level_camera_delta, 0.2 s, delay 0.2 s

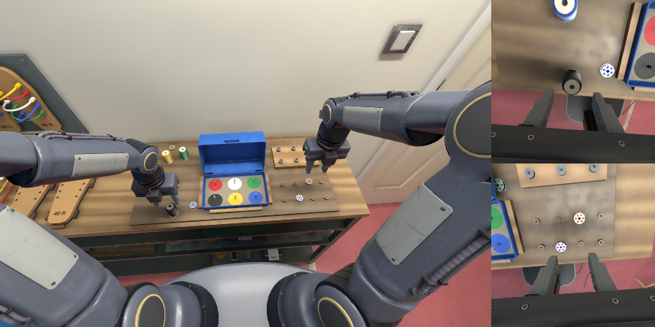R 220 550 388, 0 100 0, 100 0 7, 40. L -245 611 308, 0 100 0, 100 0 7, 52. Base. Head -4 53. Camera 716, 0 80 60, 100 0 0

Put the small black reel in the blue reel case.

L500524500 B500500500 E501500
